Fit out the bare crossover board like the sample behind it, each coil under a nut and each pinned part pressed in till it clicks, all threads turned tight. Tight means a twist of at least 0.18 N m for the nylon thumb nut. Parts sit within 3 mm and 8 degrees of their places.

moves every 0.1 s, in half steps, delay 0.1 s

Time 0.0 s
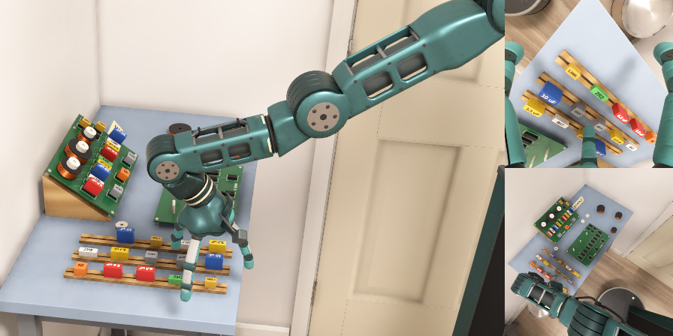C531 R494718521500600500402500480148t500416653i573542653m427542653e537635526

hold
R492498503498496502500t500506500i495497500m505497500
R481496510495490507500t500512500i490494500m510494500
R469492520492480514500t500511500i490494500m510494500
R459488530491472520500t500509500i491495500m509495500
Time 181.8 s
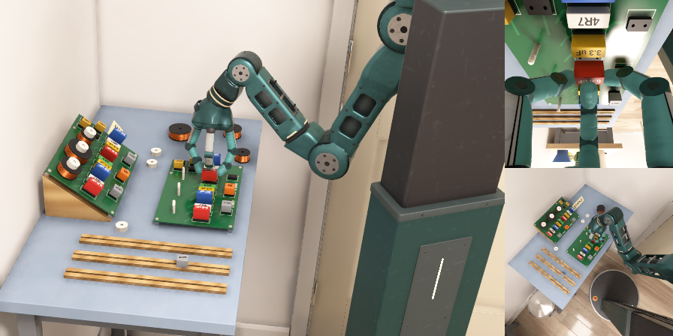C531 R493720609497593463583481447022t500475651i522513652m507496636e559702602

R500506500
R500510500
R502514500
R502516500
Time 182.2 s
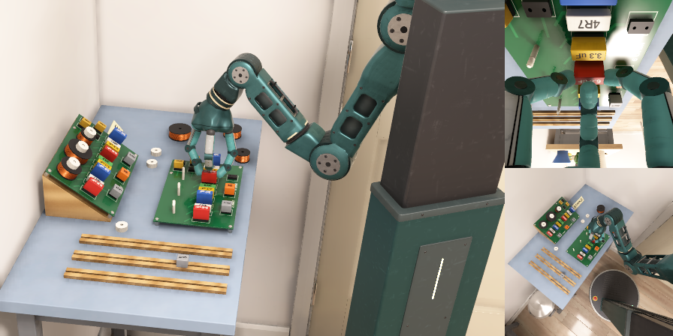C531 R493722609497593463583481447022t500475651i522513652m507496636e560702602

R502520500t500527486i465480476
R502526498i464480475m502499499
R502532498t500529485i463479474m503498498
R502532498t500529484i463479474
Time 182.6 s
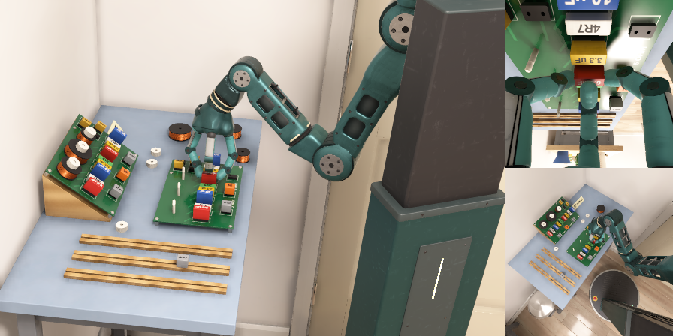C531 R493724609496593463583482447022t500475651i522513651m507496636e561703601

R502526500
R500516500
R500506500
R500500500m499500501
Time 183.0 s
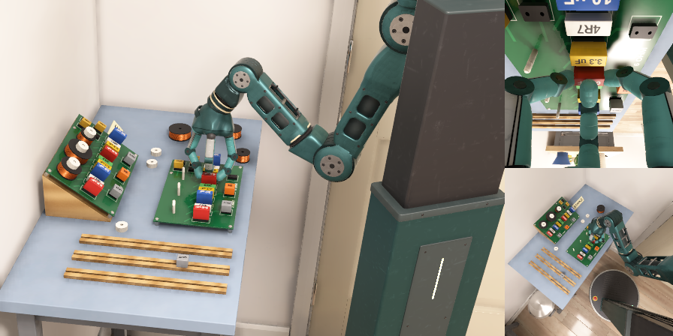C531 R493724609497593463583482447024t500475651i522512651m510494634e561703601

R500496500
R500496500
hold
Rt500528485i464479475m499501501
hold
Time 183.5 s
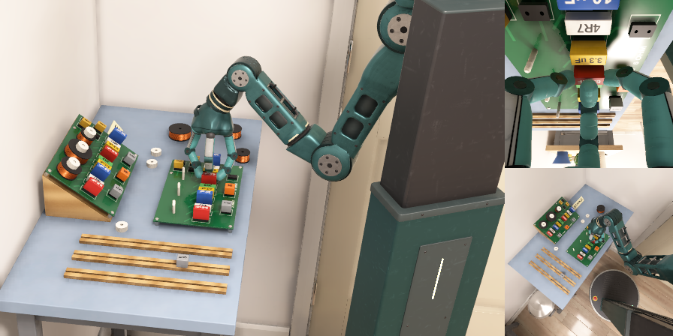C531 R493723609497593463583481447023t500475651i522513652m508495636e561703601

hold
R500496500
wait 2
R500498500t500515494i480489490
R500500500t500499500i499500500
Ri501500500m499501500
Rt500499500i501500500
Rt500499500i501501500m497501501
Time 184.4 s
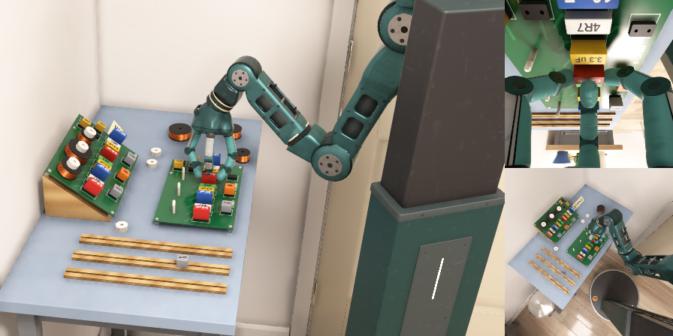C531 R493723609497593463583481447026t500473652i524514652m508495636e561703601

R500500502t500498500i501501500m497502501
R500498502t500493500i505503500m484509509
R500496500t500492501i505503500m474515513
R500484500t500496501i503502500m474515513
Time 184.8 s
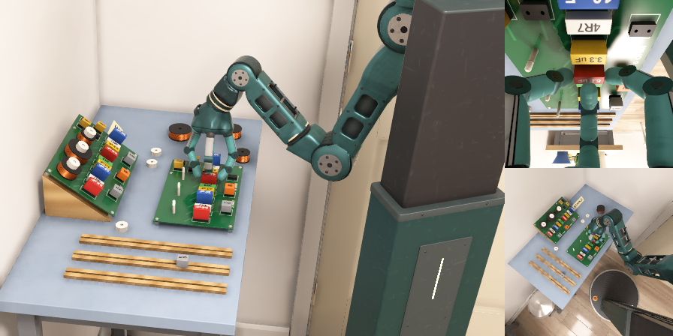C531 R493723609497593463583481447026t500470652i526515652m503498638e561702601

R499470496t500502501i497498500m484509509
R498462478t500505500
R496466454500500502500t500506500i496498500
R493482428t500506500i496498500
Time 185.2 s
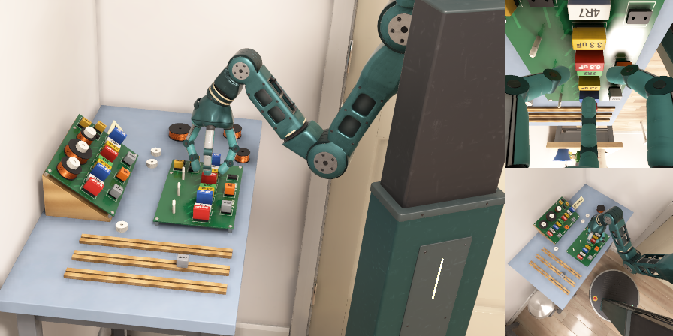C531 R493718607497593463583481447042t500468653i526515652m479512652e558702602

R489498406500500502500t500503500i499499500
R487506399499500504500t500506498i491495497m508495497
R489506398499500504500t500502500i498499500m500500499
R489506398499500504500t500505498i495497498m505497498
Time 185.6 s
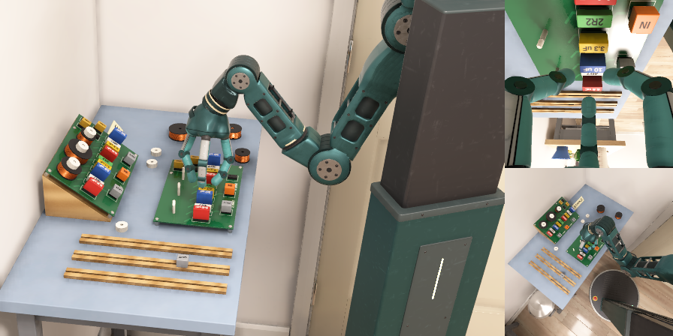C531 R490716589495593463583483447034t500474652i523513652m480512652e558702595

R489506398499500504500t500499501i502501502m496502502
R489506398501500504500i502501501m497502501
R487504399501498504500
R487506399499498504500
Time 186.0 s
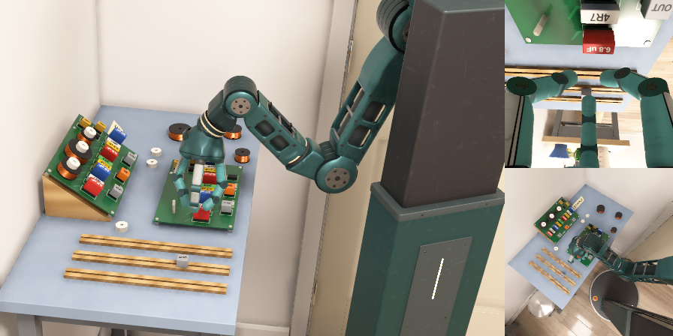C531 R488717567492593464583486447031t500476652i521512652m480511652e558702587

R488506403499500504500
R490504412
R490504427498500502500
R496512454498500502500
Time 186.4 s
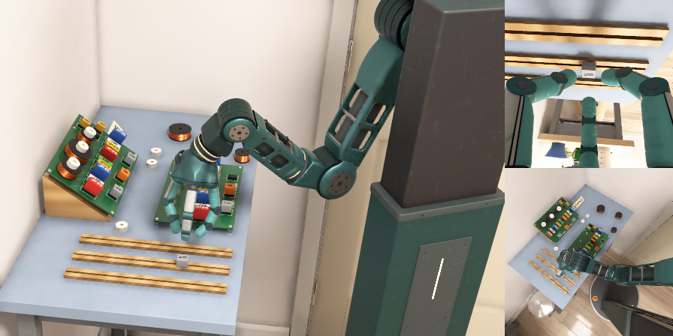C531 R485718546490593464584488447034t500475653i522513652m478512652e555700579

R498518478
R501514494
hold
hold
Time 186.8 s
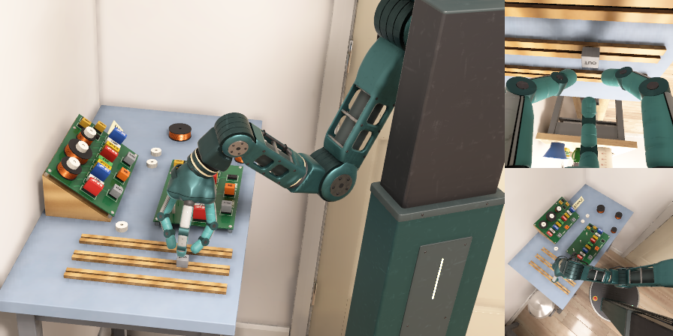C531 R484721539489592463584489447034t500475653i522513652m478513652e555700577

hold
R498514500
R498528500
R500534500
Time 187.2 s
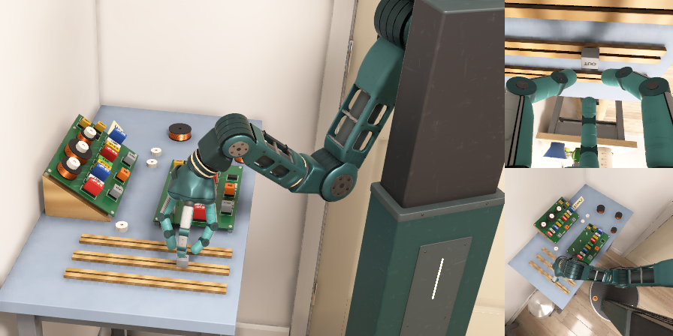C531 R484722539489592463584489447034t500475653i522513652m478513652e556700577

R500530500
R500518500
hold
hold
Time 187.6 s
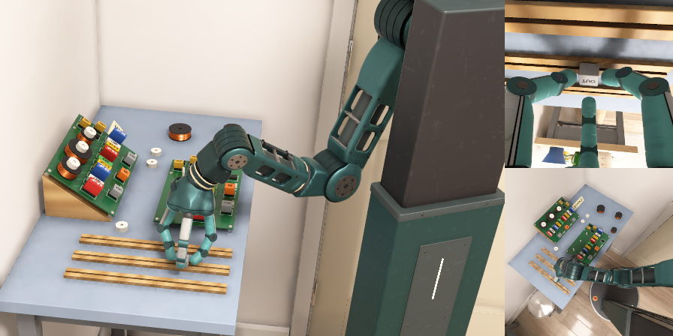C531 R484728539489592463584489447034t500475653i522513652m478513652e558701578

Rt500503500i498499500m502499500
R500500502t500509500i493496500m507496500
Rt500502500i498499500m501499500
Rt500505498i493496497m506497498
Rt500507496i490494495m508495496
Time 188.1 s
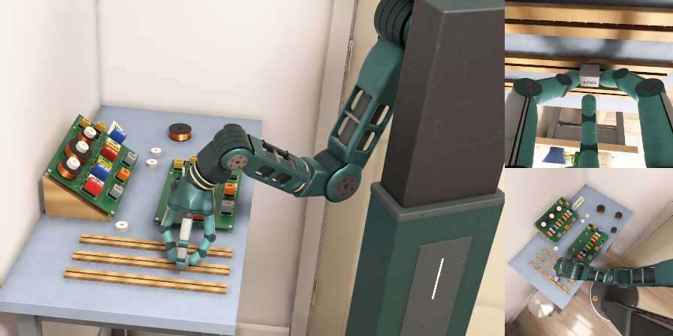C531 R484728539489592463584489447025t500480653i519511653m482510652e558701578

Ri491495496
hold
Rt500506498
hold
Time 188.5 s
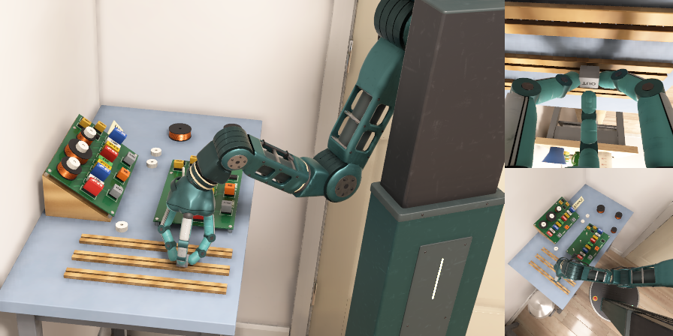C531 R484728539489592463584489447018t500481652i517510652m489506649e558701578

R500498502
R500496502
R500492500
R500488500
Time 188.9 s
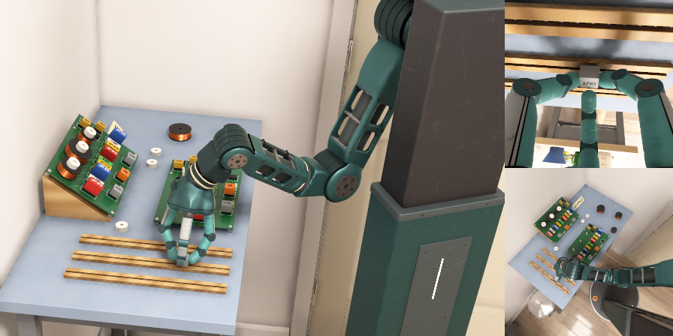C531 R484728540489592463584489447018t500481652i517510652m490506648e558701579

R500488500
R500490500
R500494500
hold
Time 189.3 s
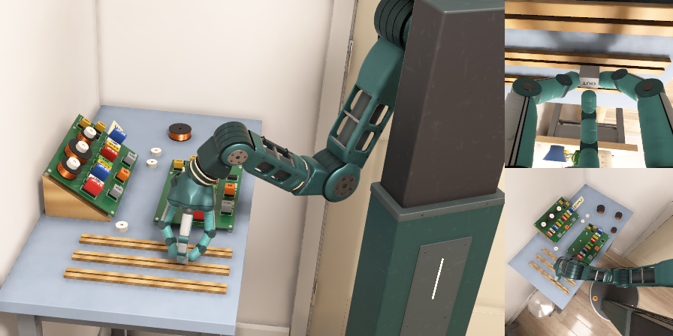C531 R484726539489592463584489447018t500481652i517510652m490506648e557701578

hold
R500482500
R503464504
R506452519
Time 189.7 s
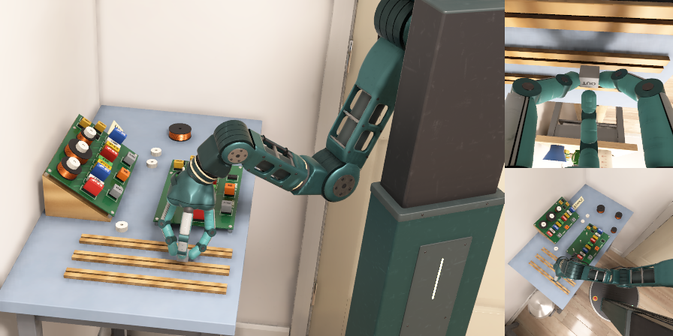C531 R484724539489592463584489447018t500481652i517510652m490506648e556700578

R512452543
R520468574
R526490597
R530500606
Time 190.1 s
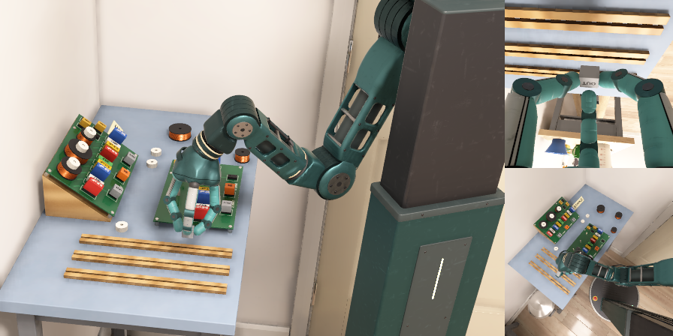C531 R486715548489592463584489447018t500481652i517510652m490506648e556700580

R530500608
R530500606
R530500604
R528502605
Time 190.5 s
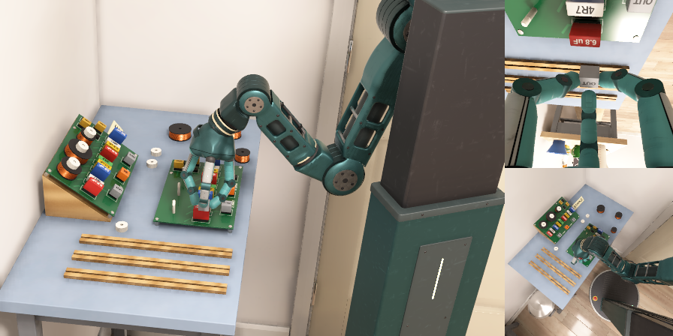C531 R493715571489592463584489447017t500481652i517510652m490506648e563704590

R528502607
R530500606
R530500606
R530500606
